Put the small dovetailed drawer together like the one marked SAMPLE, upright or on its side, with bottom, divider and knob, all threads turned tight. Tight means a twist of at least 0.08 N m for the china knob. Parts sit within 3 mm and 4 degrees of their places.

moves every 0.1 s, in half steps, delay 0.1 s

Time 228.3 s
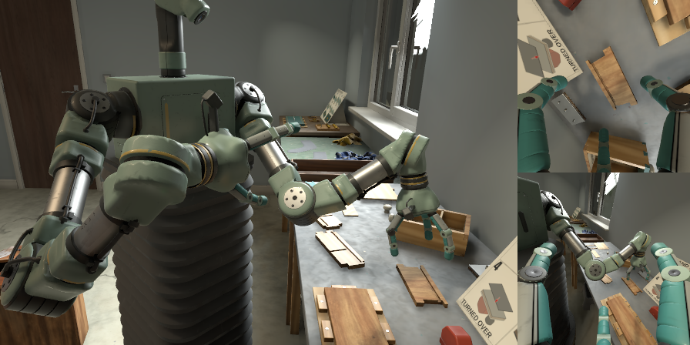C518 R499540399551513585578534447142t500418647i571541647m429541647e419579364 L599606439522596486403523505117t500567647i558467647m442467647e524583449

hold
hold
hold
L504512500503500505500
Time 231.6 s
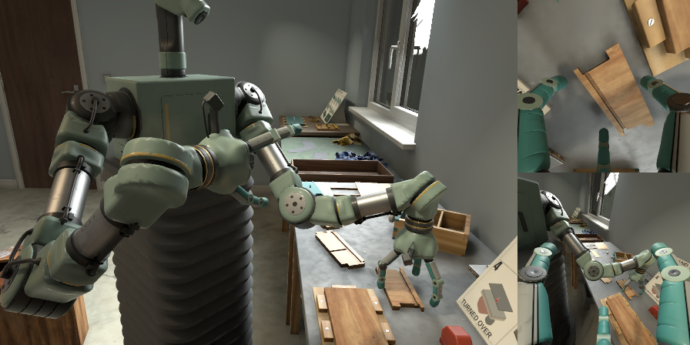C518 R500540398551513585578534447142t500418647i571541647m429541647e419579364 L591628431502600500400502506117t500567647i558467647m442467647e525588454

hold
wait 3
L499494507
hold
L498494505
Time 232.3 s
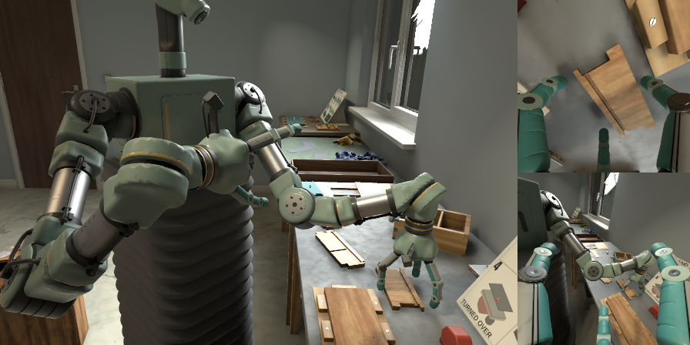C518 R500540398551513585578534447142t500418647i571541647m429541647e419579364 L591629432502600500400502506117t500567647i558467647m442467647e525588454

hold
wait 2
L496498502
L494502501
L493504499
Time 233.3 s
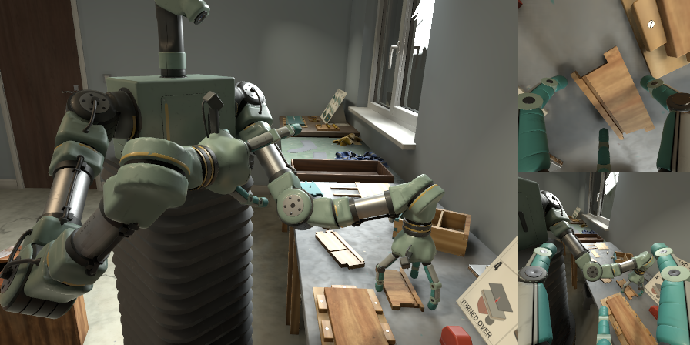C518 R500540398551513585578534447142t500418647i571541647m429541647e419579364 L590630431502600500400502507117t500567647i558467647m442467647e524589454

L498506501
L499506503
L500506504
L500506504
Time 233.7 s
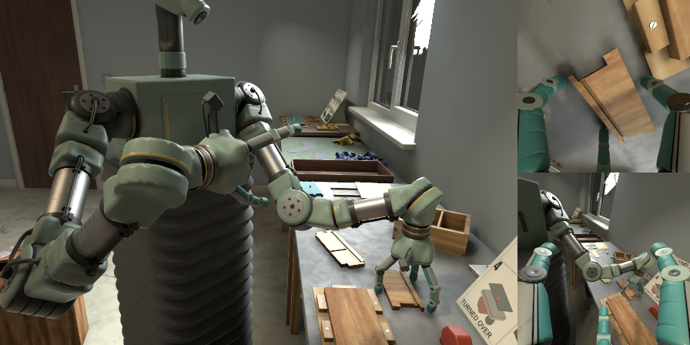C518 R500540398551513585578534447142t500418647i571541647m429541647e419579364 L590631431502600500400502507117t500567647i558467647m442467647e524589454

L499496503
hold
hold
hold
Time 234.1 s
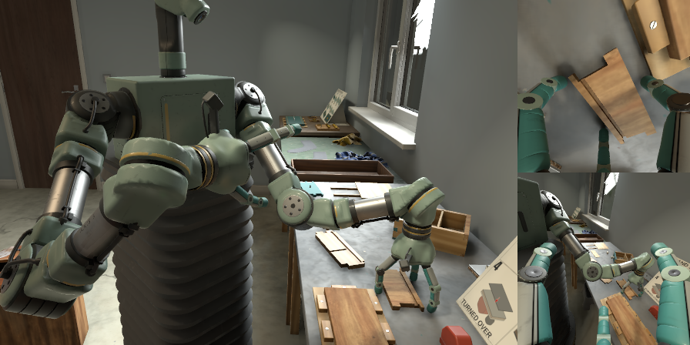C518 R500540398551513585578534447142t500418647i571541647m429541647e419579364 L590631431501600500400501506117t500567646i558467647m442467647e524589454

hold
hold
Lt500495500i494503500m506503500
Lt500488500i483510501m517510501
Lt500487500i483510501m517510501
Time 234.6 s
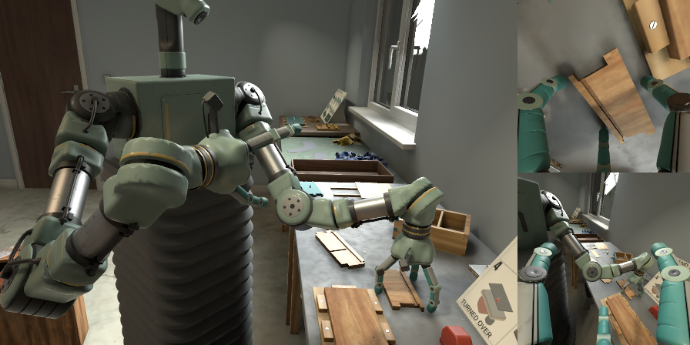C518 R500540398551513585578534447142t500418647i571541647m429541647e419579364 L590631431502600500400502506115t500566647i557467647m443467647e524589454

Lt500483500i484509500m516509500
Lt500483499i485509499m514508499
L498498505t500482499i484510498m515510498
Lt500480498i485513497m514513498
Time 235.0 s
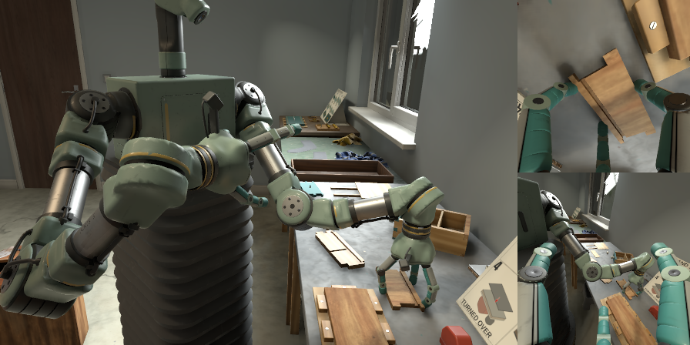C518 R500540398551513585578534447142t500418647i571541647m429541647e419579364 L590631431502600500400502506083t500555647i539474647m461474647e524589454

Lt500478497i487516497
Lt500477497i490520496
Li491520496
hold
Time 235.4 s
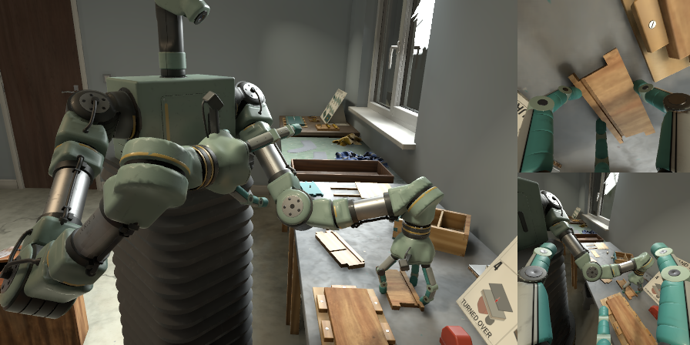C518 R500540398551513585578534447142t500418647i571541647m429541647e419579364 L590631431502600500400502506077t500555646i534475647m466475647e524589454

hold
L499494503
L499486503
L501470506502502499500
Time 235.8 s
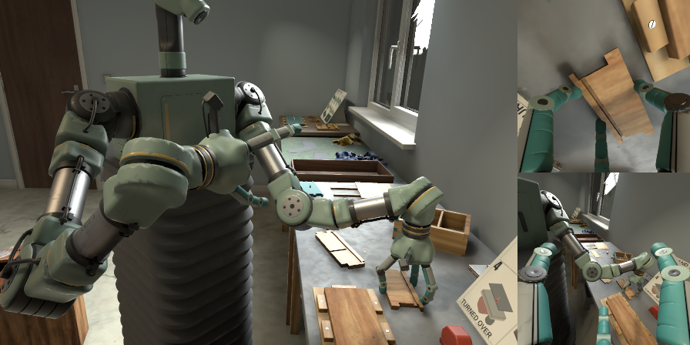C518 R500540398551513585578534447142t500418647i571541647m429541647e419579364 L590631431502600500400502506077t500556646i534476647m467475647e524589454

L505452515504504498500
L516440539510508493500
L528436566518516487500
L543438597527522483500
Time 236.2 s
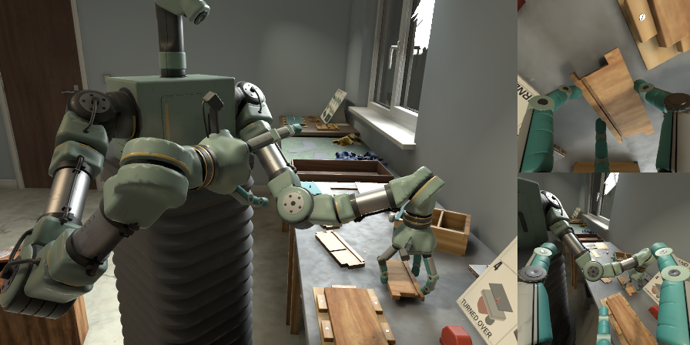C518 R500540398551513585578534447142t500418647i571541647m429541647e419579364 L592623436505600504401505511077t500556646i534477647m467475647e524586451

L551444620537528481500
L557448632543532478500
L556448637545534479500
L555446638548536480500
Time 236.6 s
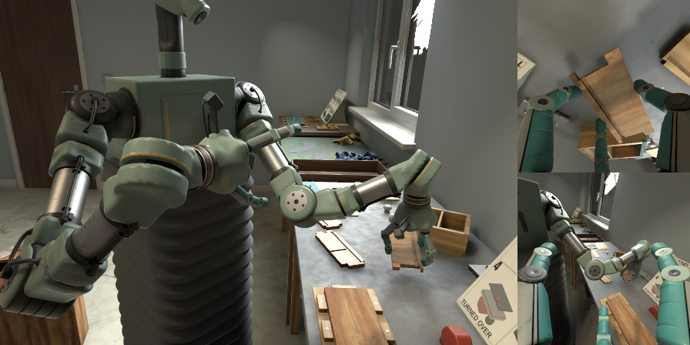C518 R500540398551513585578534447142t500418647i571541647m429541647e419579364 L601614457519595524405512530077t500556646i534477647m467475647e526587453

L555442638551536481500
L554436636553536482500
L552430632554538484500
L550422627557538485500
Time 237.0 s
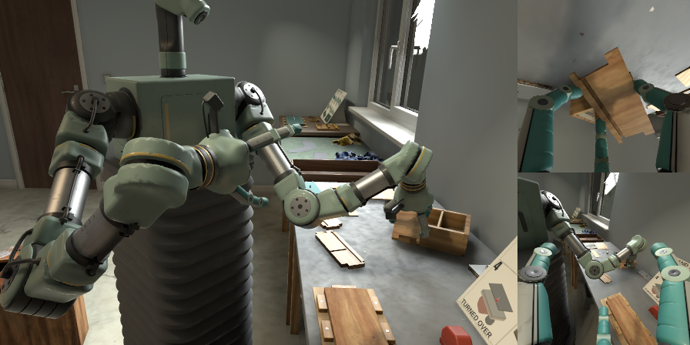C518 R500540398551513585578534447142t500418647i571541647m429541647e419579364 L610604480536582544415509552077t500556646i535477647m467475647e530592461

L548418623560538486500
L546410620564538486500
L546402613567540489500
L542394606572542489500
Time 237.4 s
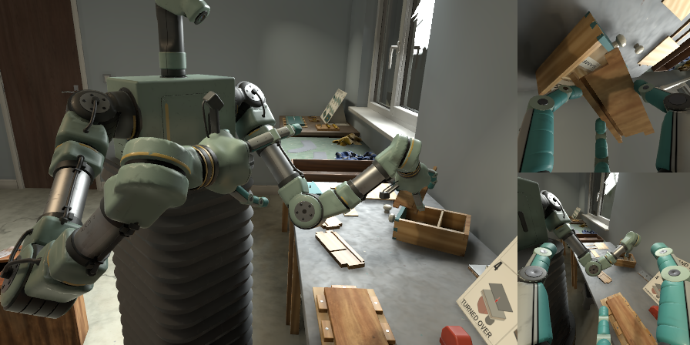C518 R500540398551513585578534447142t500418647i571541647m429541647e419579364 L618592498550564558427496568077t500556646i535477647m467475647e533597469

L541388598577542491500
L538382586582542491500
L533378573586542491500
L526378556589542492500
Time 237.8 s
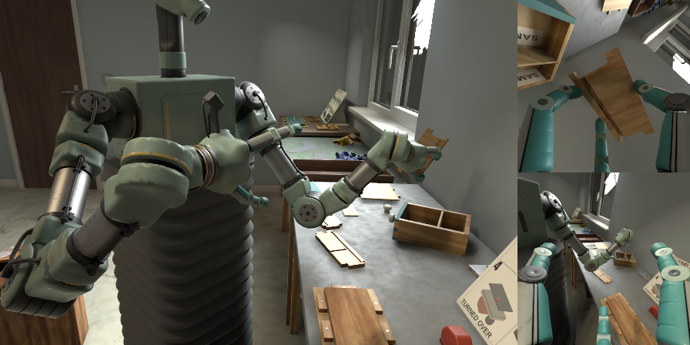C518 R500540398551513585578534447142t500418647i571541647m429541647e419579364 L626570515570529565446462575077t500556646i535477647m467475647e538604491

L520380539592542490500
L514386520593542492500
L508394503595540491500
L499406483594538490500
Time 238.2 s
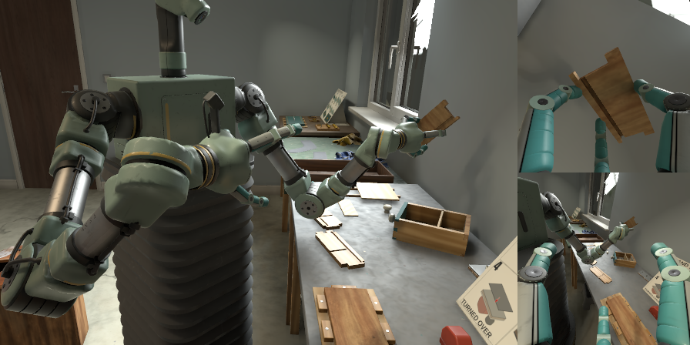C518 R500540398551513585578534447142t500418647i571541647m429541647e419579364 L630550520585494553460428556077t500556646i535477647m467475647e541606516

L491418467596538489500
L482434451595536487500
L472448440595536487500e503436668
L463468429594536485500
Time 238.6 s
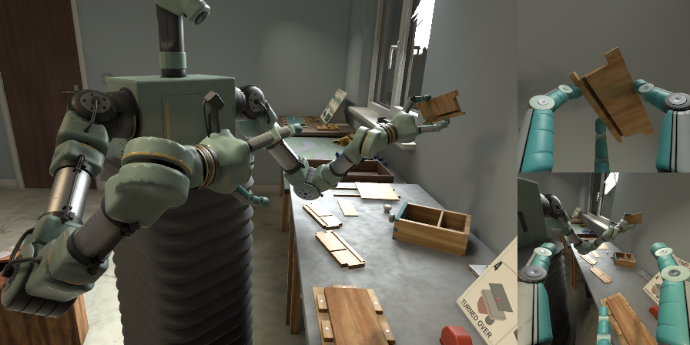C518 R500540399551513585578534447142t500418647i571541647m429541647e419579364 L628538512592467523463409518077t500556646i535477647m467475647e542600544

L455482422594536483500
L445502413592536480500
L434518409591536478500
L424540407589538474500
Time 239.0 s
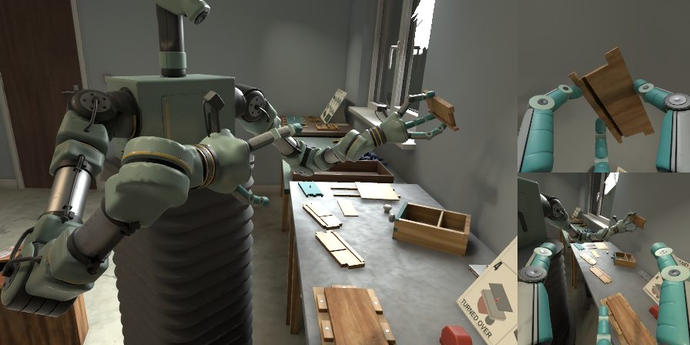C518 R500540399551513585578534447142t500418647i571541647m429541647e419579364 L622536499590457489455412483077t500556646i535477647m467475647e541590563

L416554409587538473500
L409568412582538473500
L405578418578538473500
L400588427571538472500
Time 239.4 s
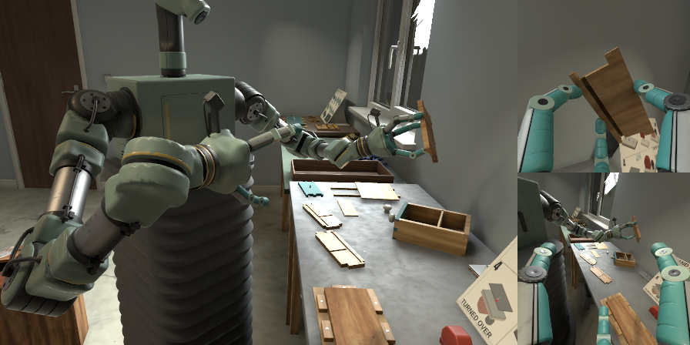C518 R500540399551513585578534447142t500418647i571541647m429541647e419579364 L608546483577460450438436455077t500556646i535477647m467475647e538577577

L400596436566538472500
L398600446560538472500
L397604453558538473500
L399610463552538474500
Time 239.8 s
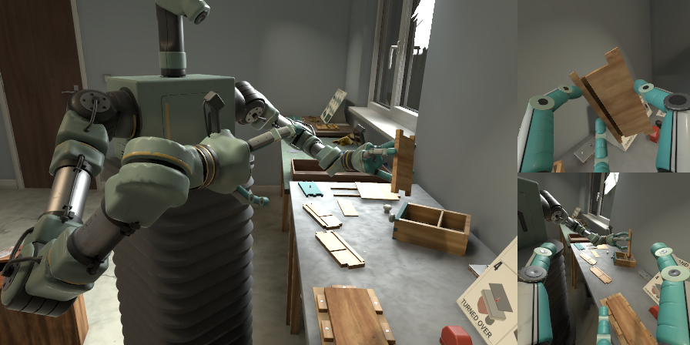C518 R500540399551513585578534447142t500418647i571541647m429541647e419579364 L592562471558474423420465452077t500556646i534477647m467475647e536571583

L400612469548538476500
L406616477545536477500
L415612482539532480500
L435604488530526484500
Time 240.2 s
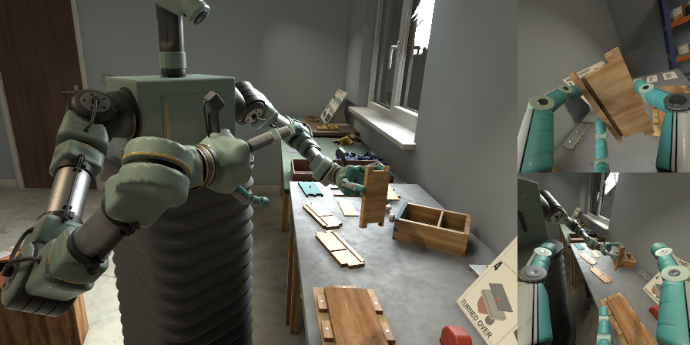C518 R500540399551513585578534447142t500418647i571541647m429541647e420579364 L574584465536493407407491465077t500556646i534477647m467475647e534569585

L455590492519518489500
L474568496
L486544498
L493522499502502499500
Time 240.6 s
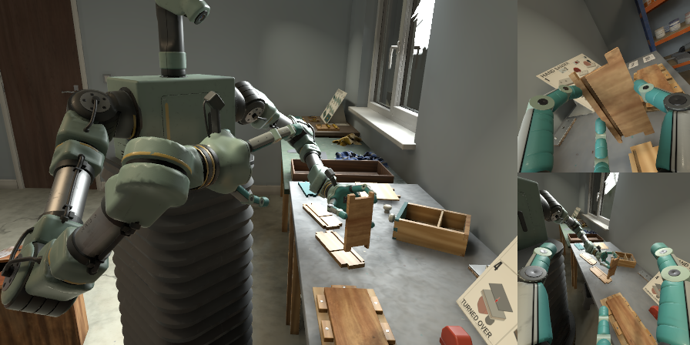C518 R500540398551513585578534447142t500418647i571541647m429541647e420579364 L568598464528500404404499472077t500556646i534477647m467475647e536570583

hold
hold
hold
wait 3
L497496499
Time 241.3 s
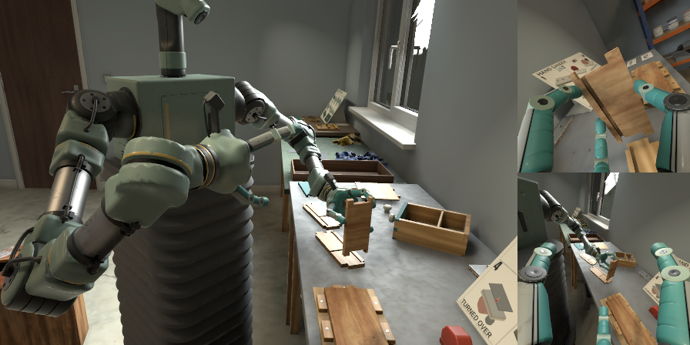C518 R500540399551513585578534447142t500418647i571541647m429541647e420579364 L568599464528500404404499472077t500556646i534477647m467475647e537570583

hold
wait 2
L497506499
L499516498499500503500
L500528500
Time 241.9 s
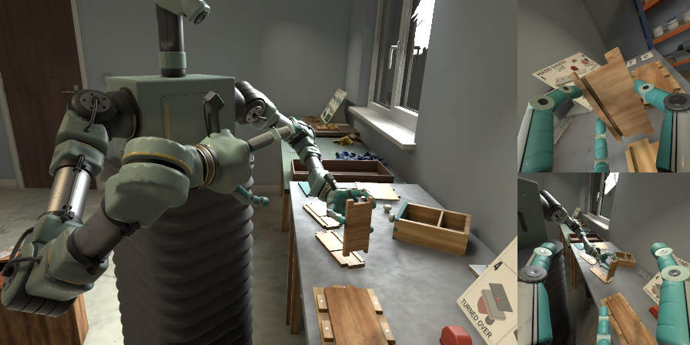C518 R500540399551513585578534447142t500418647i571541647m429541647e420579364 L568600463528500404404499472077t500556646i534477647m467475647e537571582

L502532499499500503500
L500528500
L500518500
L498508501
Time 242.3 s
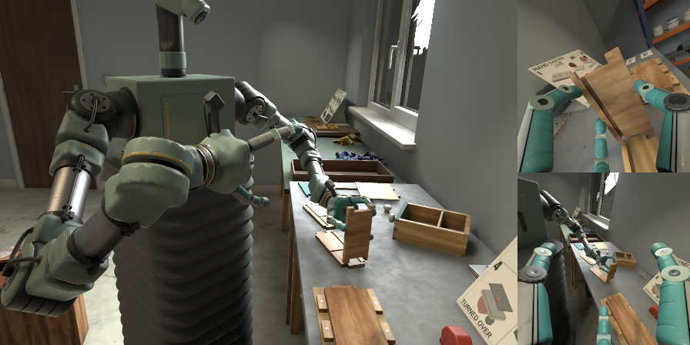C518 R500540399551513585578534447142t500418647i571541647m429541647e420579364 L568605463528500404404497472077t500556646i534477647m467475647e537572581

hold
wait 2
L497498499
L496500500
L496504500
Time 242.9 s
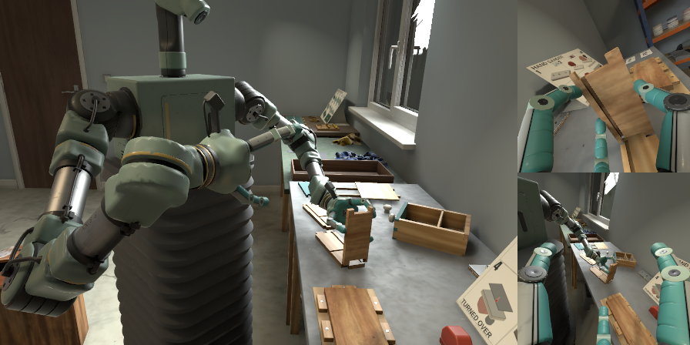C518 R500540399551513585578534447142t500418647i571541647m429541647e420579364 L568606463528500404404497472077t500556646i534477647m467475647e537573580

L496506502
L498508501
L498508501
L498510501
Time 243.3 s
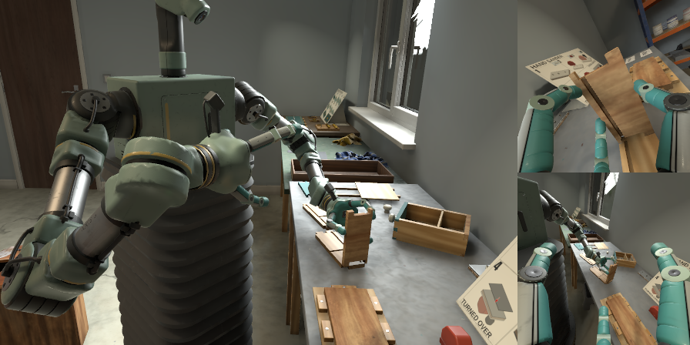C518 R500540399551513585578534447142t500418647i571541647m429541647e420579364 L568607463528500404404497472077t500556646i535477647m467475647e537574580

L498510501
L496510502
L496508500
L498506501
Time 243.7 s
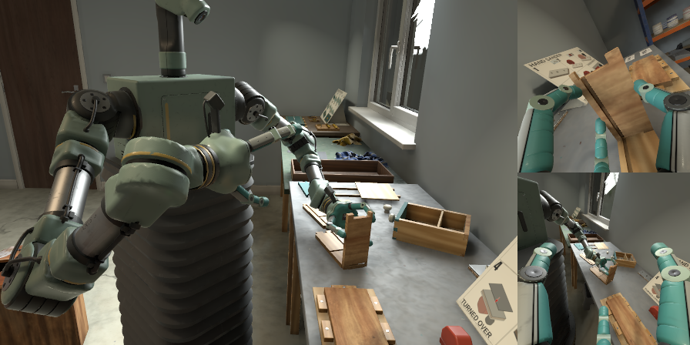C518 R500540399551513585578534447142t500418647i571541647m429541647e420579364 L568610463528500404404497472077t500556646i535477647m467475647e537575579

hold
L498502501
L498498501500500500500
hold
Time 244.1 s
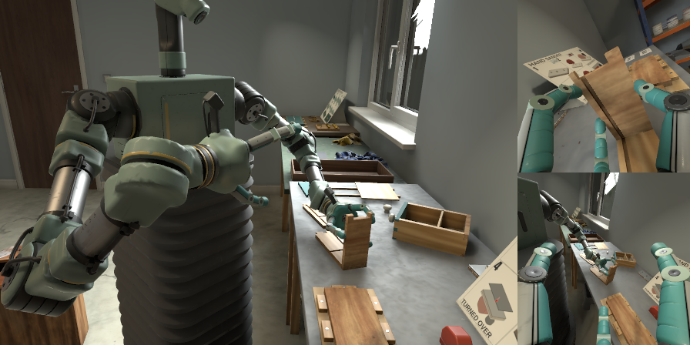C518 R500540398551513585578534447142t500418647i571541647m429541647e420579364 L568610463528500404404496472076t500556646i535477647m468475647e537575579

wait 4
Lt500498500i489516496m507510498
L496498502502500499500t500499500i495507499m503506499
Lt500499500i500499500m499500500
Lt500497500i504495500m496497500
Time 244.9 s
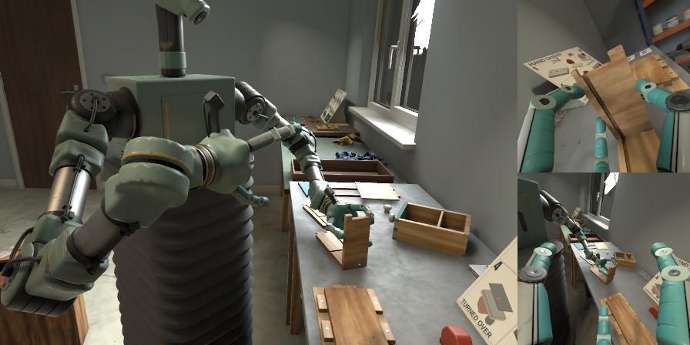C518 R500540399551513585578534447142t500418647i571541647m429541647e420579364 L568610463528500404404497472074t500560646i532481646m470477647e537575579

Lt500499500i506495500m495497500
Lt500502500i506497500m495498500
Lt500507500i515494500m486495500
Lt500512500i521491500m475491499
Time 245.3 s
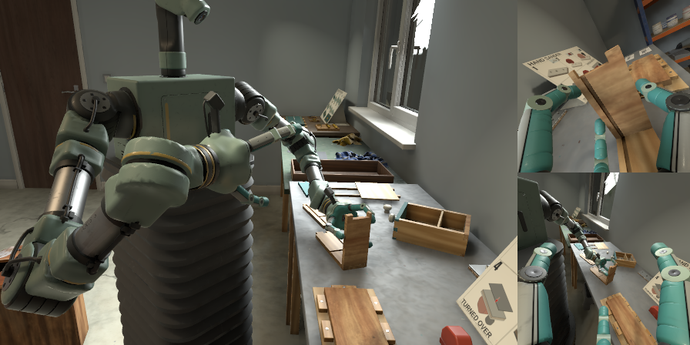C518 R500540399551513585578534447142t500418647i571541647m429541647e420579364 L568610463528500404404497472084t500560646i537475647m465473647e537575579

Lt500511501m478493500
Lt500505500m486496499
Lt500498500m496500499
L497496503t500495500i502500500
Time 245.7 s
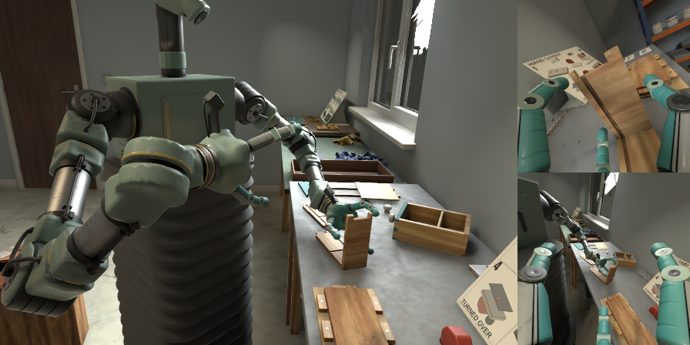C518 R500540399551513585578534447142t500418647i571541647m429541647e420579364 L568610463528500404404497472119t500572647i556467647m443466647e537575579

L495496509m500501500
L491494524
L488486536
L487466548
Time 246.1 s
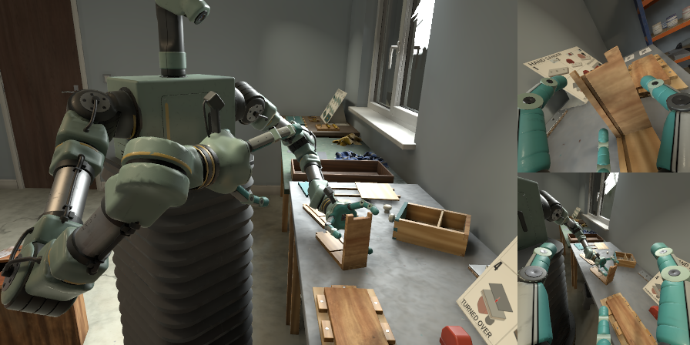C518 R500540399551513585578534447142t500418647i571541647m429541647e420579364 L568610464528500404404497472117t500567647i558467647m442466646e537574580

L489438547497500499500
L498402534494500496500
L506374513491498491500
L518362487490498487500
